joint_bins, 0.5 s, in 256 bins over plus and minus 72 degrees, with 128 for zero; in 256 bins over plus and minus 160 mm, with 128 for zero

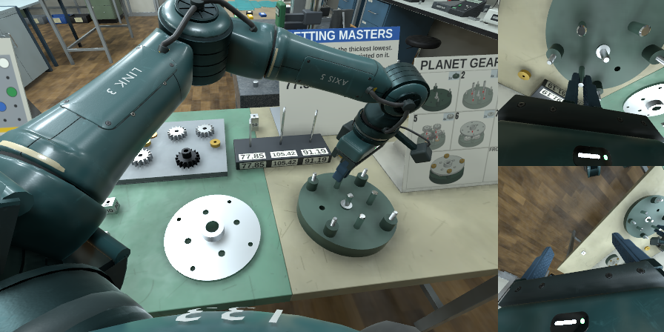R joints -16 134 39 99 -45 96 -147, 382 -291 334, 0 0 -100, 0 100 0, 110. L joints 103 11 -110 77 -80 83 -47, 517 53 76, 6 16 -98, -93 36 1, 11. Torso joints 370. Base. Head 30 43. Camera 100 42 443, 63 37 -69, 51 -86 0

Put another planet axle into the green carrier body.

128 128 128 128 128 128 128 255 126 129 127 129 126 126 129 1 128 128 128 128 128 128
